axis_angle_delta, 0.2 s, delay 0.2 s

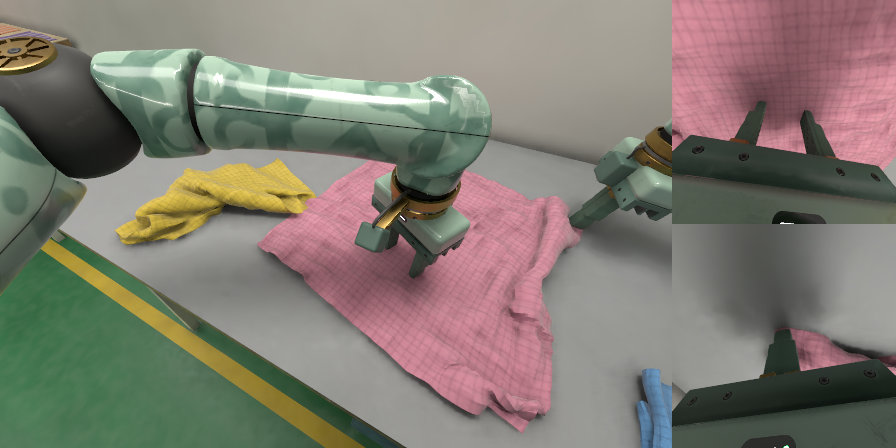R 574 -401 159, 8 14 -99, -95 32 -3, 0. L 503 -99 159, 8 -4 -100, 85 53 4, 47. Base. Head 0 48. Camera 268 0 488, 67 0 -74, 0 -100 0

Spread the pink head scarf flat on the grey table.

right position: -1.7 -2.1 -0.2; rotation: -0.35 0.93 -0.07 0.2
left position: 0.0 0.0 -0.3; rotation: 0.76 -0.60 -0.23 0.3
base: 0.0 0.0 0.0
